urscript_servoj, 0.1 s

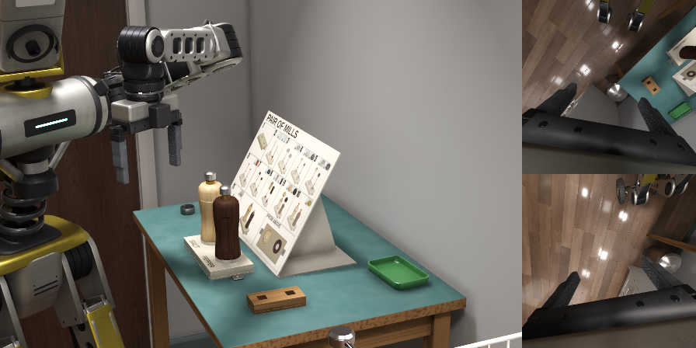R joints 18 99 -1 123 107 -99 33, 303 -379 275, 0 0 -100, 0 100 0, 110. L joints 115 10 -88 84 -66 99 -104, 403 -15 349, 0 0 -100, 0 100 0, 110. Torso joints 427. Base. Camera 1421 -919 773, -62 72 -31, 77 64 -2
servoj([0.3176, 1.7321, -0.0233, 2.1476, 1.8654, -1.7325, 0.5717]) # right
rq_move(0) # right
servoj([2.0093, 0.1810, -1.5358, 1.4728, -1.1491, 1.7194, -1.8097]) # left
rq_move(0) # left
set_torso([0.427])
set_base([0.000, 0.000, 0.0000])

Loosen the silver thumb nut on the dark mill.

servoj([0.3116, 1.7326, -0.0174, 2.1474, 1.8657, -1.7313, 0.5725]) # right
servoj([2.0088, 0.1826, -1.5358, 1.4733, -1.1490, 1.7197, -1.8108]) # left
set_base([0.000, 0.000, 0.0899])
